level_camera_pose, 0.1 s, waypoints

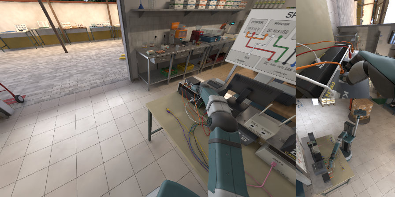R 466 574 727, 64 70 33, -45 -1 89, 0, tips 16 36 124, 17 56 125, 6 39 69. Base. Head 32 42. Camera 765, 0 67 74, 100 0 0
R617643432564570533455499589000t500500500i500500500m500500500 B500500500 E500500

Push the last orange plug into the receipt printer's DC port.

R620643433565569532453502588000t503524490i503478490 E499500
